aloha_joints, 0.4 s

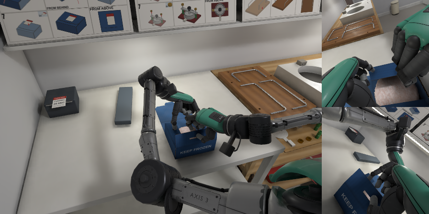R joints 88 -7 -87 96 19 -72 72, 436 287 913, 33 24 -91, 73 55 41, 9, tips 17 30 107, 18 63 108, 6 44 74, -10 40 66, -21 39 59. L joints 62 50 -29 77 100 -101 -43, 516 288 889, -32 -12 -94, -35 94 -1, 64, tips 18 9 123, 16 -97 125, 6 -44 75, -10 -41 66, -22 -39 60. Torso joints 176. Base. Camera -8 464 1406, 76 -11 -63, -14 -99 0
[1.075, 0.868, -0.502, 1.347, 1.752, -1.765, -0.759, 0.67, 0.018, 0.009, 0.123, 0.016, -0.097, 0.125, 0.006, -0.044, 0.075, -0.010, -0.041, 0.066, -0.022, -0.039, 0.060, 1.534, -0.129, -1.512, 1.682, 0.340, -1.263, 1.248, 0.09, 0.017, 0.030, 0.107, 0.018, 0.063, 0.108, 0.006, 0.044, 0.074, -0.010, 0.040, 0.066, -0.021, 0.039, 0.059, 0.176, 0.000, 0.000, 0.000]

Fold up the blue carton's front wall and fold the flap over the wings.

[1.074, 0.866, -0.504, 1.341, 1.749, -1.764, -0.763, 0.67, 0.019, 0.009, 0.123, 0.015, -0.097, 0.125, 0.006, -0.044, 0.075, -0.010, -0.041, 0.067, -0.021, -0.040, 0.060, 1.509, -0.162, -1.528, 1.591, 0.302, -1.266, 1.274, 0.07, 0.017, 0.031, 0.106, 0.018, 0.063, 0.108, 0.006, 0.044, 0.074, -0.010, 0.040, 0.066, -0.021, 0.039, 0.060, 0.176, 0.000, 0.000, 0.000]
